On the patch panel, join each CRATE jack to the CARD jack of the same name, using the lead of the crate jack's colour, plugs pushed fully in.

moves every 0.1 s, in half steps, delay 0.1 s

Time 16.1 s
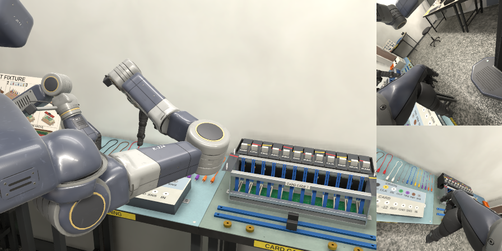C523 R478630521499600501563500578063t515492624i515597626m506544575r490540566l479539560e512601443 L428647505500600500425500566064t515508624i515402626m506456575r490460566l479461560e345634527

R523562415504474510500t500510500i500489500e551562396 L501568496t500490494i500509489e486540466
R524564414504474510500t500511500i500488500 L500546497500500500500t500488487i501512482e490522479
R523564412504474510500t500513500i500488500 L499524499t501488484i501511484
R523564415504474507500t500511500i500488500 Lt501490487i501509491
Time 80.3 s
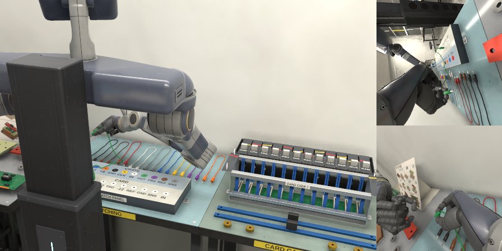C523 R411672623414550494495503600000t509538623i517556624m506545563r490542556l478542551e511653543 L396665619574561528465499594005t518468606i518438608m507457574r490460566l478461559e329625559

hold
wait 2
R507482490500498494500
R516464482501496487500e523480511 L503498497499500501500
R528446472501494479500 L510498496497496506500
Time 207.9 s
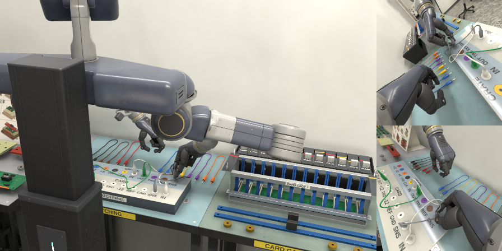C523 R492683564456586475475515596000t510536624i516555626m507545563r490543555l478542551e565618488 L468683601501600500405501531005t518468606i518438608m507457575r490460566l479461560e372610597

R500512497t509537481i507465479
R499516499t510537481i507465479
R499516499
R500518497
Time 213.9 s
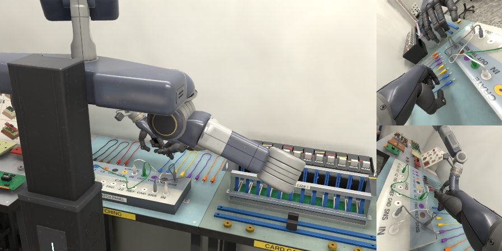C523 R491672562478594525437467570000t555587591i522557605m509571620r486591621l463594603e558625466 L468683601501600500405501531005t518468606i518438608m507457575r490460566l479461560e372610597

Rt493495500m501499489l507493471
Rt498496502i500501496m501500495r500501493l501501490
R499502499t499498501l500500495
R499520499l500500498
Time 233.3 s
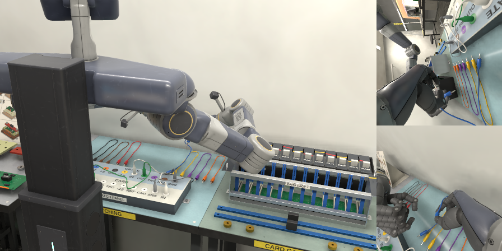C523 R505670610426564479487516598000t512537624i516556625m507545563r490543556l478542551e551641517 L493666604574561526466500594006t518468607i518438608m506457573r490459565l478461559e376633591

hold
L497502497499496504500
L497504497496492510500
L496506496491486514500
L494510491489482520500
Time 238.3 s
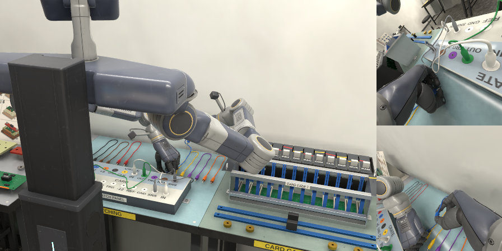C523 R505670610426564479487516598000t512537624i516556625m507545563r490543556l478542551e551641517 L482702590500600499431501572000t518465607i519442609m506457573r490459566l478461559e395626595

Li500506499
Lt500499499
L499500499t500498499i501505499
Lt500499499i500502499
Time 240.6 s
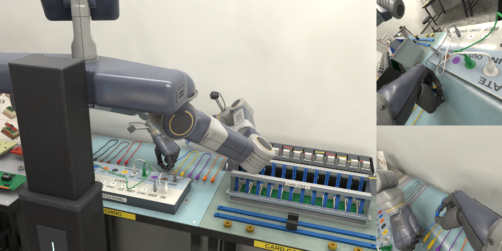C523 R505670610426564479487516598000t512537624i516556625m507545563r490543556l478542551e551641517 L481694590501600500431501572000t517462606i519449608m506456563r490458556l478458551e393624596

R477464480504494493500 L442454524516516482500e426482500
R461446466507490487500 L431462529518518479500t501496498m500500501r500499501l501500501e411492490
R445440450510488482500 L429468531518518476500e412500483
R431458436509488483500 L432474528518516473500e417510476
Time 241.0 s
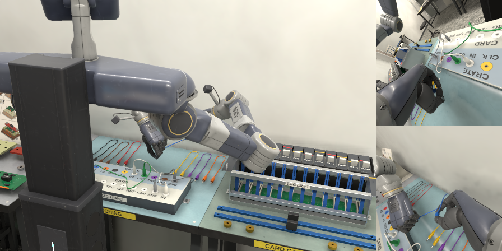C523 R500662604432570478483513598000t511537624i516556625m507545563r490543556l478542551e553639515 L470685596515598511439500579000t517462606i519449608m506456563r490458556l478458552e378618596

R424480429509490486500 L438480525518516473500e420520467
R421492426509492489500 L442484524517516475500t501494497e425524462
R421496423507490487500 L445486524516514473500e434526459
R420496425507490487500 L448488524517514472500
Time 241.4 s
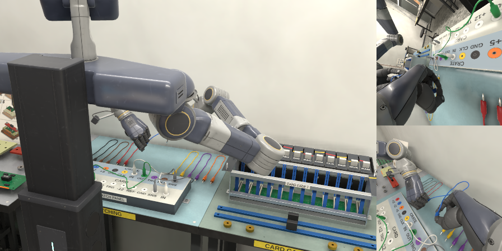C523 R484658589442579479477509597000t511537624i516556625m507545563r490543556l478542551e556637509 L457680602537591521449500586000t517462606i519449608m506456564r490457557l479458552e359622589

R421498426507490487500 L449492522517514472500
R421498426506490489500 L448494521516512470500m500499499r500499499l500500499
R421498423506490489500e497492523 L449496520513512470500
R421498423507490487500 L453498521513512470500
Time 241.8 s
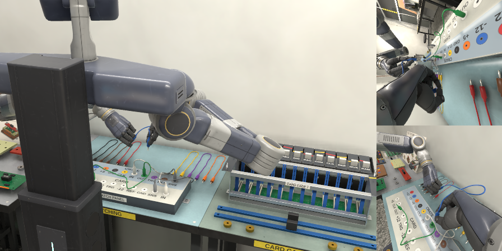C523 R467658573451585479471507595000t511537624i516556625m507545563r490543556l478542551e556637508 L446678608558577527458500591000t517462606i519449608m506455563r490457557l478458552e347630578

R424500426507492487500 L458498520513512473500e485530465
R430510432506492489500 L466498514510510479500e490518479
R438526440506492492500 L479498510507506487500
R463550463503496494500 L490498504503502494500
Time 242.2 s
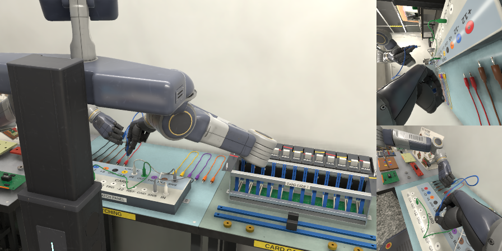C523 R451660558461590481465505594000t511537624i516556625m507545563r490543556l478542551e553637518 L438677612573563527465500594000t517462606i519449608m506455563r490457556l478458551e343637570

R487566484e492528477
R499570496e500522463
R501566499e500520463
R501550499e500514475
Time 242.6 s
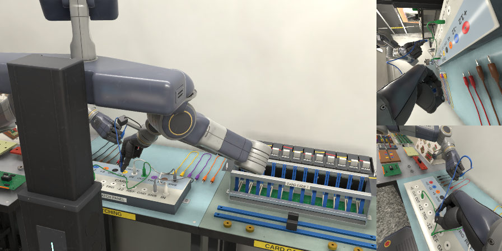C523 R447674555463591481464505593000t511537624i516556625m507545563r490543556l478542551e550643516 L438677612574561527466500594000t517462606i519449608m506455563r490457556l478458551e342638569

R500532497
R500514497
hold
R501500499501500499500
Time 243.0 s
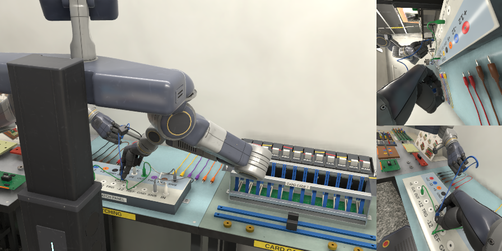C523 R447680555462591481464505593000t511537624i516556625m507545563r490543556l478542551e549645512 L438677612574561527466500594000t517462606i519449608m506455563r490457556l478458551e342638569

hold
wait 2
R501500499
R504502499
R506504500
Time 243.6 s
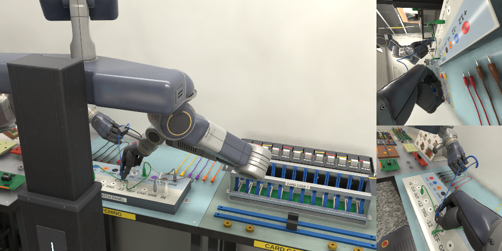C523 R448680555463591481464504593000t511537624i516556625m507545563r490543556l478542551e549645512 L438677612574561527466500594000t517462606i519449608m506455563r490457556l478458551e342638569

R503504500
R501504499
R500506497
R499508499
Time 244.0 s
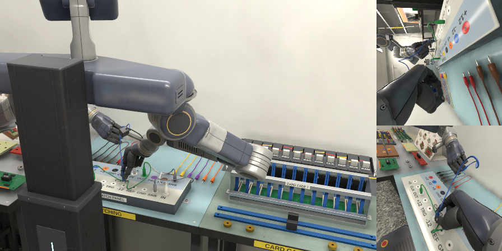C523 R448681555463591481464505593000t511537624i516556625m507545563r490543556l478542551e550645512 L438677612574562527466500594000t517462606i519449608m506455563r490457556l478458551e342638569

R499508499
R500508497
R501506499
R501506499
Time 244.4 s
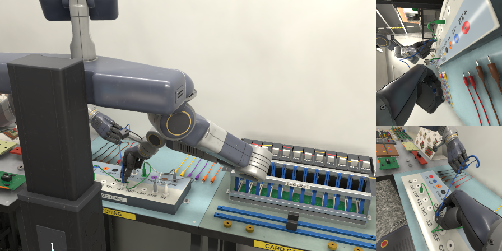C523 R448683555463591481464504593000t511537624i516556625m507545563r490543556l478542551e550646511 L438677612574562527466500594000t517462606i519449608m506455563r490457556l478458551e342637569

hold
hold
R500510497t508533484i507468482
R500516497t508535482i507466480
R501518499t508536481i508465479
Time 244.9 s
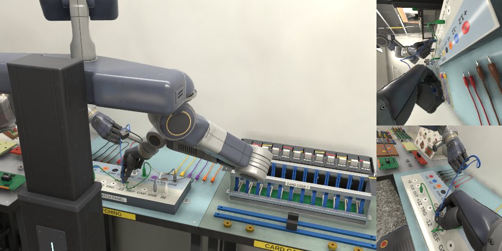C523 R448683555463591482464504593000t512537624i516556625m507545563r490543556l478542551e550646511 L438677612574562527466500594000t517462606i519449608m506455563r490457556l478458551e342638569

R501518499
R501520499
R501522499
R501524499
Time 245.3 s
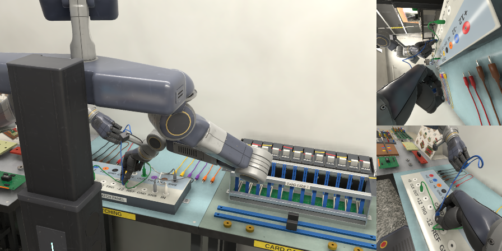C523 R448685555462591482464504593000t511538623i516556625m507545563r490543556l478542551e550646510 L438677612574562527466500594000t517462606i519449608m506455563r490457556l478458551e342637569

R501524499
hold
R501518499
hold
hold
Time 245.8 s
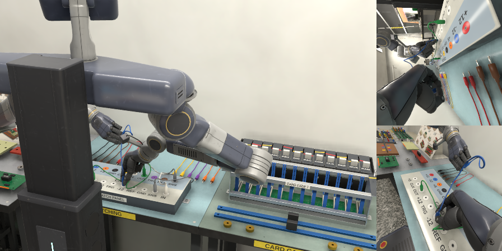C523 R448686555462591482464503593000t510538623i517555625m507545563r490543556l478542551e549646509 L438677612574562527466500594000t517462606i519449608m506455563r490457556l478458551e343638569

R501510499500500500500t509532484i506469483m500500501r500500501
R501502499t507517493i503484492m500500502r500500503l501498502
R500500497t505497500i499503499m500499506r500498509l501498505
Rt505490501i498510500m500499506r500499506l501498508
Rt505490501i498511501m500500506l500499506
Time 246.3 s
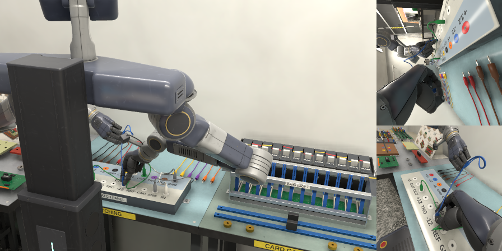C523 R448686555462591482464504593000t511537623i518556625m507545564r490542558l479540552e550646509 L438677612574562527466500594000t517462606i519449608m506455563r490457556l478458551e342638569

Rt503490501i497510501r500500502
Ri498507500l500500502 L500500497
Rt500495500i498505500m499500502r500500502
R500500500t500497500r500500502
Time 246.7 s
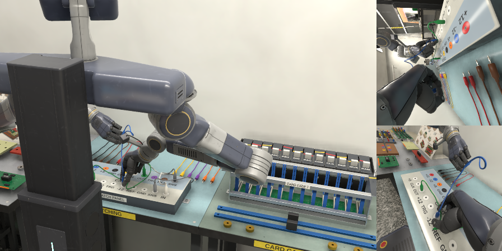C523 R448686555462591482464504593015t516526624i515567625m507545571r490541564l479539559e550647509 L438677612574561527466500594000t517462606i519449608m506455563r490457556l478458551e342638569

R501496499t500503499i500501500m500499503r500499501
R504482499t500517496i502486497m500499500r500499499l500500498
R511464500t502530490i505473491m500499497r500500497
R523444503t503536485i506466485l501500497
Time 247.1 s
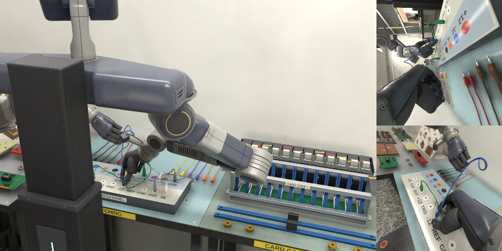C523 R448685555462591482464504593012t516529623i515567625m506544573r490540565l479539560e550646509 L438677612574562527466500594000t517462606i519449608m506455563r490457556l478458551e342638569

R535430507t498489503i498509503m500500502r500500502l500500501e533448507
R541424521499502504500t499483505i497514504r500500502e535438504
R541430538496506507500m500500502l500500502e528444503
R527454567493508513500t500492502i499506501m500500501r500500501e511468514
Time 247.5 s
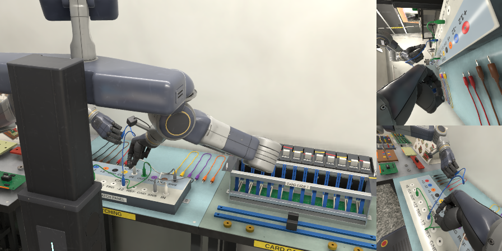C523 R454673557462591482464503593000t515540621i517556623m506543572r490540564l479539558e556636510 L438677612574561527466500594000t517462606i519449608m506455563r490457556l478458551e342638569

R511480591490512518500e491494531
R501496603489514520500e481510541
R497502605487514521500e477514545
R497504602489514523500e472516545
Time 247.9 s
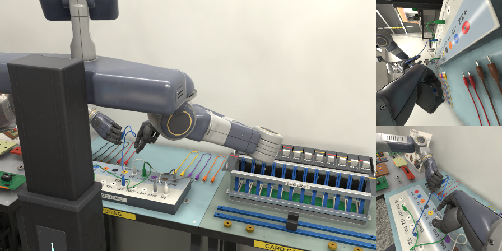C523 R458664576449584479472507596012t515527624i515566625m506544574r490540566l479539560e556633516 L438677612574562527466500594000t517462606i519449608m506455563r490457556l478458551e342638569

R497504599490514521500e469518545
R497504599489516520500e463516548
R495506598490514518500e462514549
R487514586491512517500e459514547
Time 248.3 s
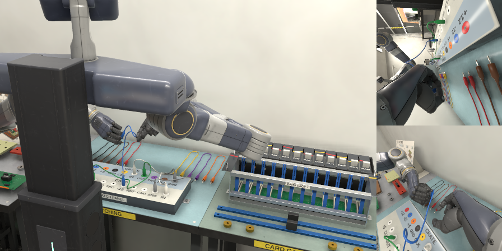C523 R457664599434572478480512597012t515527624i515566625m506544574r490540566l479539560e549636527 L438677612574562527466500594000t517462606i519449608m506455563r490457556l478458551e342638569

R476526569493512513500
R466536537496508507500
R459538510
R458522497501502501500
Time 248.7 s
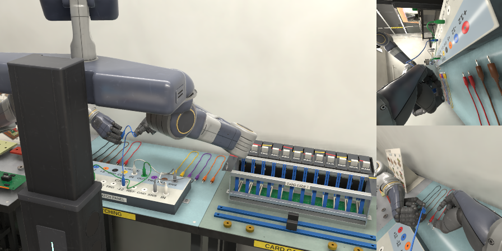C523 R452669614426564479486516598012t515527624i515566625m506544574r490540566l479539560e540639536 L438677612574562527466500594000t517462606i519449608m506455563r490457556l478458551e342638569

R460500494
R466488494
R473486496e493484518
R483490497
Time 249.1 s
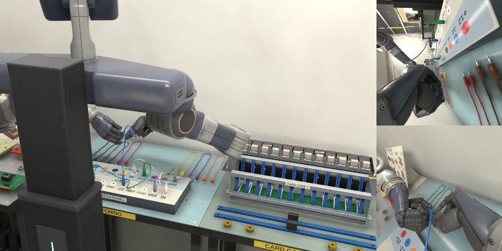C523 R443671614425563480487516598012t515527624i515566625m506544574r490540566l479539560e536640539 L438677612574561527466500594000t517462606i519449608m506455563r490457556l478458551e342638569

hold
hold
hold
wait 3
R501498496 Lt500495497i501506496
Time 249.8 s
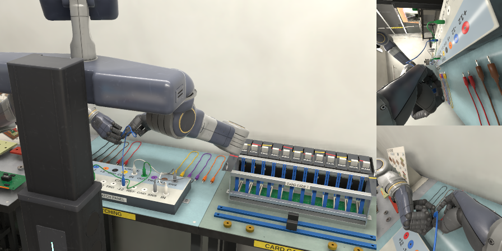C523 R441670614425563480487516598012t515527624i515566625m506544574r490540566l479539560e536639540 L438677612574561527466500594000t517462606i519449608m506455563r490457556l478458551e342637569

hold
hold
R503500497
hold
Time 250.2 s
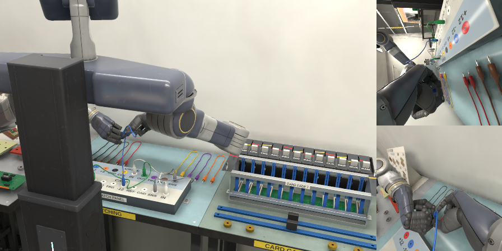C523 R441670614425563480487515598012t515527624i515566625m506544574r490540566l479539560e536639540 L438677612574561527466500594000t517462606i519449608m506455563r490457556l478458551e342637569

R500498497
R497496497
R494496494
hold
